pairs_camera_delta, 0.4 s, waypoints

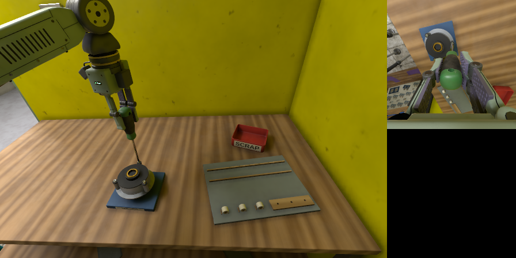R -187 -27 506, 6 81 59, 33 -57 75, 31. Base. Camera 511, -6 -81 -58

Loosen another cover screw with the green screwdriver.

position x=+0 y=-4 z=-2 rotation rx=-0.4 ry=-4.6 rz=-3.8 grip=-9 | base forward=+0 left=+0 turn_left=+0.0
